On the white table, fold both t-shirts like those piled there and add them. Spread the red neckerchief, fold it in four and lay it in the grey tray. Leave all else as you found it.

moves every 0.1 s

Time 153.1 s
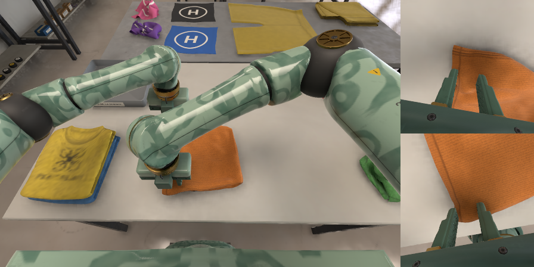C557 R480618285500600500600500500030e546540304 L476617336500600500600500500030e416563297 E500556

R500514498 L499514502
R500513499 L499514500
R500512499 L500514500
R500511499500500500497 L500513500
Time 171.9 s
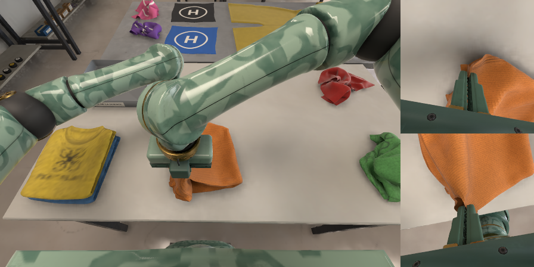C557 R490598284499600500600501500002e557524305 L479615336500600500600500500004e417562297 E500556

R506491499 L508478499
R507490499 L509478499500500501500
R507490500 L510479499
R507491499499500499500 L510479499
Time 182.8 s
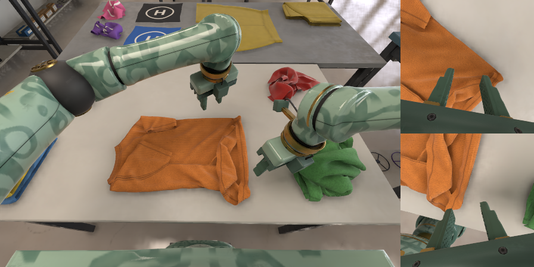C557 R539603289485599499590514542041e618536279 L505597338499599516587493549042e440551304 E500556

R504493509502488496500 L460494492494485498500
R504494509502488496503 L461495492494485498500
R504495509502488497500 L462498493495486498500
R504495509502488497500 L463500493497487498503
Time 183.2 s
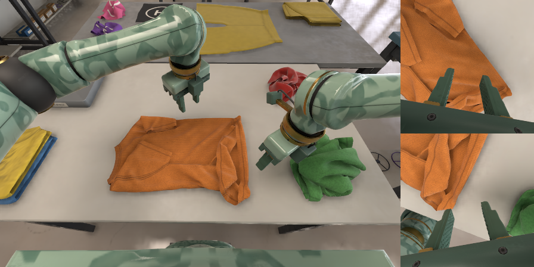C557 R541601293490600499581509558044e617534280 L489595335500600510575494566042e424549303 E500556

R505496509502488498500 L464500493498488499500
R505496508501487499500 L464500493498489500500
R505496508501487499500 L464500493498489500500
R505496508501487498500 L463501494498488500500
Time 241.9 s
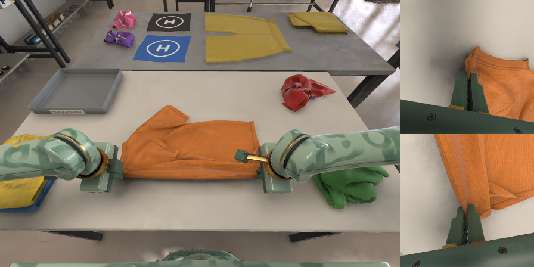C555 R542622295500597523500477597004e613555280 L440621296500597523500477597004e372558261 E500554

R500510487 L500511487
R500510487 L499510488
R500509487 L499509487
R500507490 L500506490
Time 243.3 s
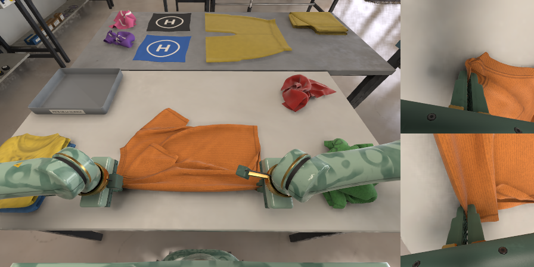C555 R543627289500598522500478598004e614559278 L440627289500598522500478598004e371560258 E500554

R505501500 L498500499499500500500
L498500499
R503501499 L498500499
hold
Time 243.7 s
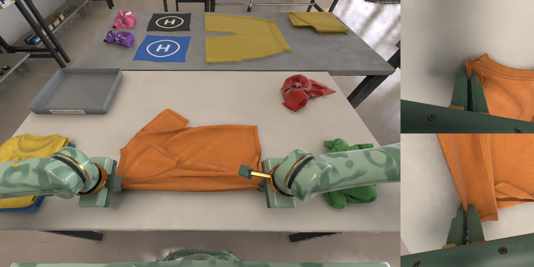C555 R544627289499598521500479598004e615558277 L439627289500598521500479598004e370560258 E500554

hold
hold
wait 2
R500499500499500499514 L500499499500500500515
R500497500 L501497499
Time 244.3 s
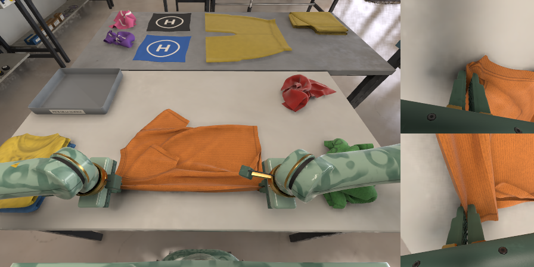C555 R544627289499598521500479598004e615558277 L439627289500598521500479598007e370560257 E500554

hold
hold
hold
hold
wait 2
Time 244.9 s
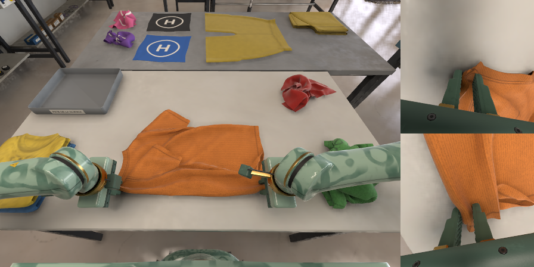C555 R544627289500598521500479598018e615558277 L439626289500598521500479598019e370560258 E500554

R499493499498500500505 L500490499498500500506
R498486498497500500510e499487507 L500481499496500500512
R498482498497500500500 L501478500495499500500
R499483497496500500503 L501481500494499500500
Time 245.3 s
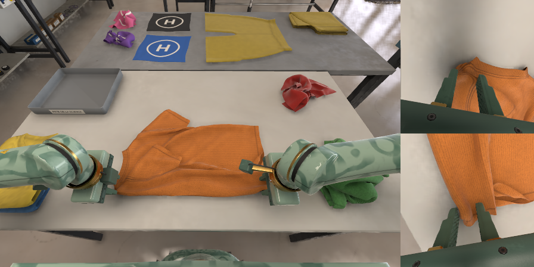C555 R544621288500599517500483599031e615554279 L439619288500599516499484599031e370557259 E500554

R500484498496500500500 L501482501495500500500
R500486500496500500500 L502483504497500500503
R500488504497500500500 L503484510497500500500
R501488508497500500503 L505485516497500500500
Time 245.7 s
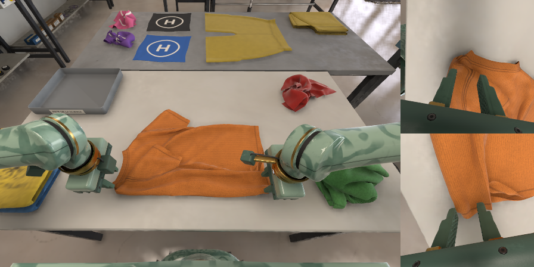C555 R544616289500599512500488599031e615549280 L440613291500599511499489599034e371553263 E500554

R502488513497500500500 L506486522497500500500
R502488516497500500500 L507486527497500500503
R502489520497500500500 L508487531497500499500
R502489523497500500503 L510488534497500499500
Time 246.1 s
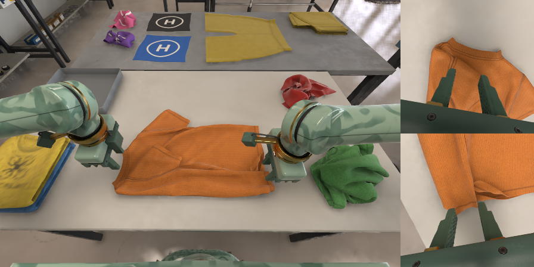C555 R545611296500600507500493600037e615545281 L443607303500600506499494600037e375551271 E500554

R502490526497500500500 L510490535497500500500
R503492527497500500500 L510492536497500500503
R503493527497500500500 L510494534497500500500
R502494526497500500503 L511496532498500500500
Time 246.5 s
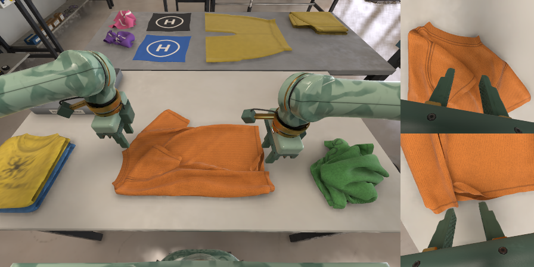C555 R546607308500600502500498600040e614542283 L447604318500600500499500600040e383550281 E500554

R502496525498500500500 L510498531499500500500
R502498524498500500500 L510500530
R502500522 L510501529
R501501522 L510501528
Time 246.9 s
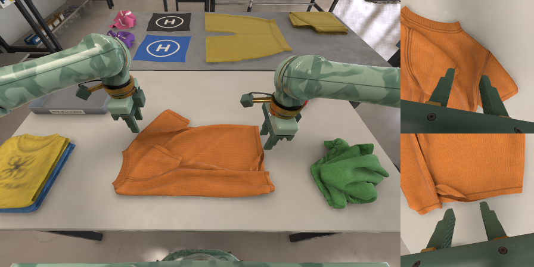C555 R547607318500600499500501600040e611542285 L451604331500600499499501600040e392550288 E500554

R501501522 L510502528
R501502521 L510503528
R501503521 L511504527
R501504520 L511505526
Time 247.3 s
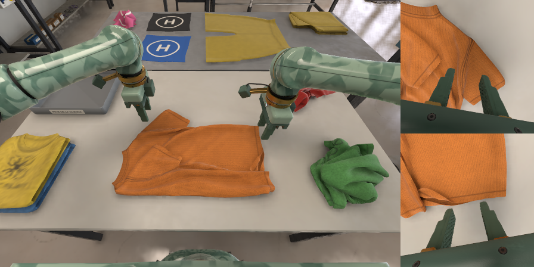C555 R547608327500600499500501600040e607543288 L456605343500600499499501600040e401551294 E500554

R501504520 L510506526
R501505519 L510506526
R501505519 L510507524
R501506518 L510508523
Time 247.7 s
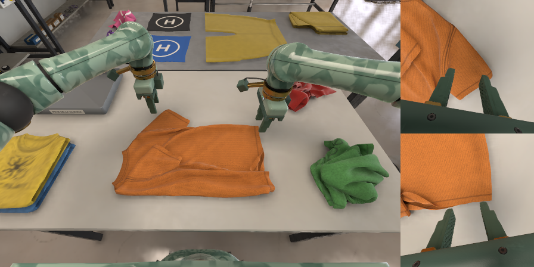C555 R547611335500600499500501600040e604545291 L460608353500600499499501600040e412553298 E500554

R501507517 L510509522
R500507517 L510510522
R500507516 L509510521
R500507514 L508510518501500500500
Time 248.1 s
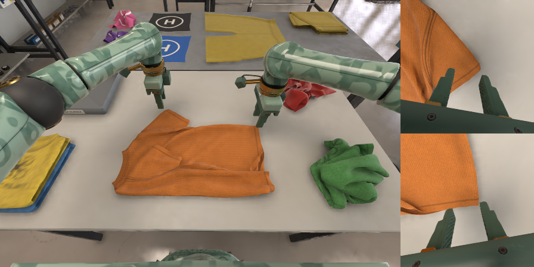C555 R548614342500600499500501600040e599547293 L464612362500600499499501600040e424554301 E500554

R500505508 L505506510
hold
L499500500
hold
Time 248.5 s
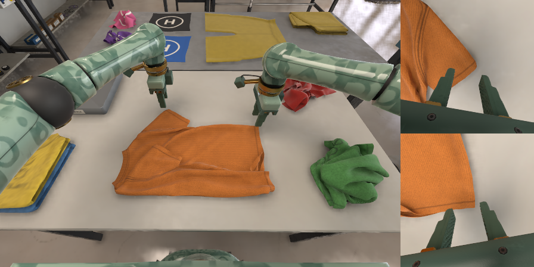C555 R547615344500600499500501600040e598548294 L465613364500600499499501600040e429554302 E500554

R501500500500500500497 L500501500
R501503500 L500504501
R501507500 L499509501500500500497
R501511499501500500500 L499512501
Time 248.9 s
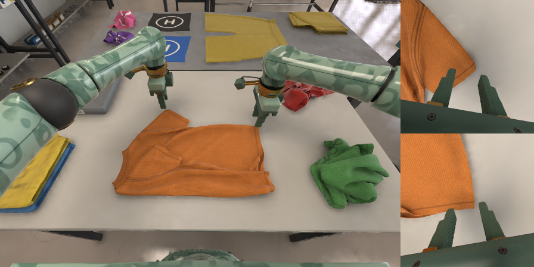C555 R548617344500600500500500600037e598549294 L465616365500600499499501600037e430555302 E500554

R501512499 L500513501501500500500
R501513499 L500514501
R501513500 L500515500
R500513500 L500515500
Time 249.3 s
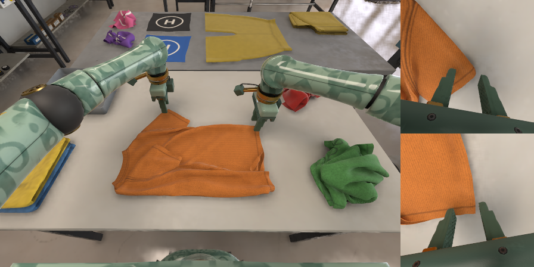C555 R548622344500600500499500600037e598552293 L465621365500600500499500600037e431558301 E500554

R500512500 L500513500
R500511499 L500512500
R500510499 L500511500
hold
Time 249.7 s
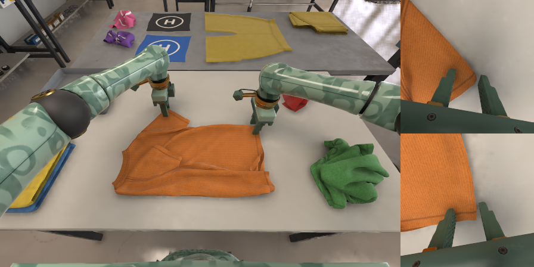C555 R548627344500600500500500600037e597555293 L465627365500600500499500600037e434560301 E500554

R500501500
L499499499
hold
hold
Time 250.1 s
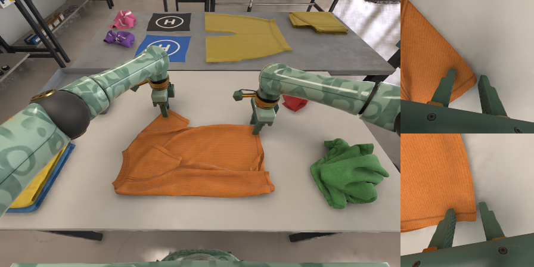C555 R548628344500600500500500600037e597555293 L465627365500600500499500600037e434560301 E500554

L500500500
R500501499 L500501500
R500503499 L501502499
R500504500 L500503499
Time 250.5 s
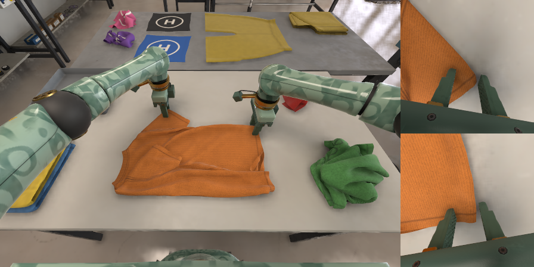C555 R548629344500600500500500600037e597556293 L465628365500600500499500600037e434561301 E500554

R499503500 L500503499
R499503500 L500503500
R500504499 L500504500
hold
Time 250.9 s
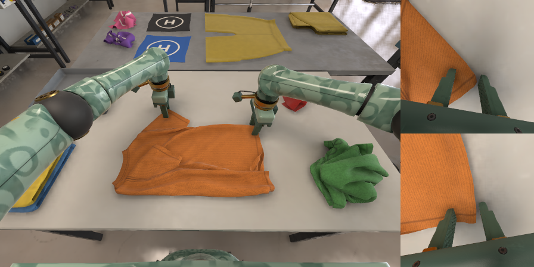C555 R548629344500600500499500600037e596556293 L465628366500600500499500600037e435561301 E500554

hold
hold
L500503500
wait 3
R500503500501500501492 L500503500500500500494
hold
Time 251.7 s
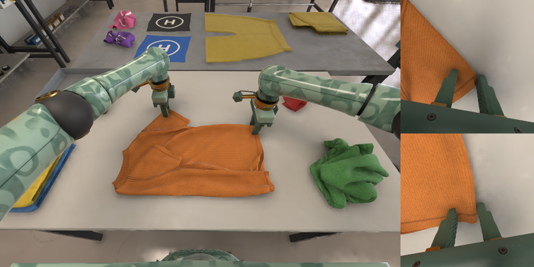C555 R548629344500600500499500600029e596556293 L465628366500600500499500600031e435561301 E500554

R500503500500500500500
L500503500501500500500
R500504500500500500494 L500503500501500500493
hold
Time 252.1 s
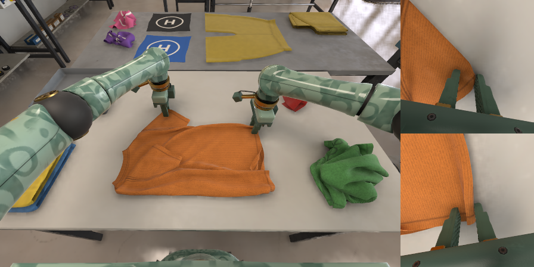C555 R548629344500600500499500600023e596556293 L465628366500600500500500600024e435561301 E500554

R500503500501500500494 L500503500500500500494
L500504500
R500504500500500500494 L500504500500500500494
hold
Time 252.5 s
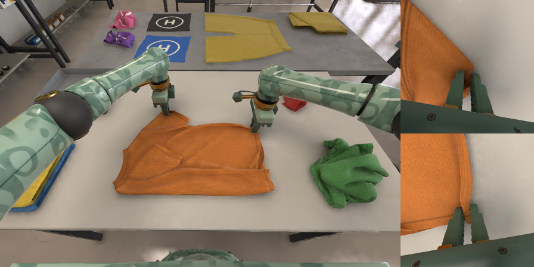C555 R548629344500600500499500600011e596556293 L465628366500600500500500600012e435561301 E500554

R500503500500500500496 L500503500500500500496
hold
R500504501500500500495 L500504500500500500495
hold
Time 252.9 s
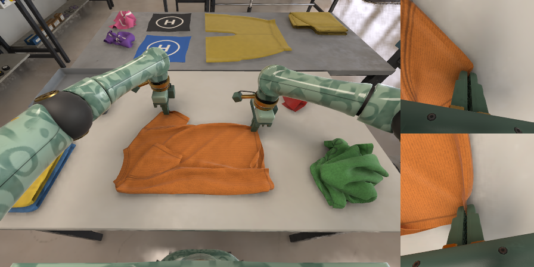C555 R548629344500600500499500600003e596556293 L465628366500600500500500600003e435561301 E500554

hold
R501504500
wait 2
R501503501 L498502501
R501502501 L497501503
R501501502 L496500504
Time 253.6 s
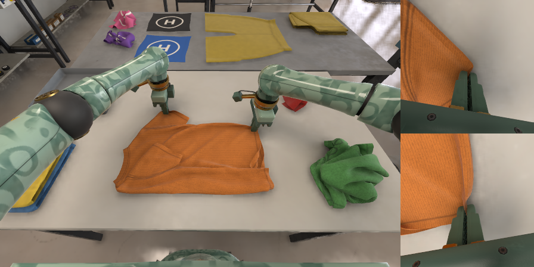C555 R548629344500600500499500600003e596556293 L464628366500600500500500600003e435561301 E500554

R501500502 L496498503
R501499502 L496497504
R501498502 L496496504
R501498502 L497496504
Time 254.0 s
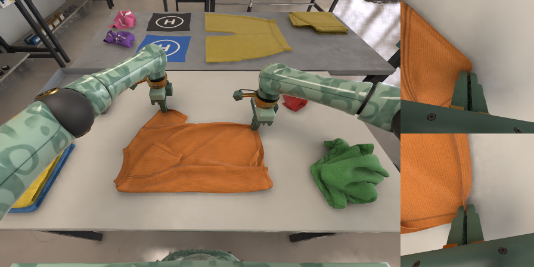C555 R549628345500600500499500600003e596556293 L463627367500600500500500600003e436559301 E500554

R501498502 L496496503500499500500
R500498502 L496496503
R500498501 L496497502
hold
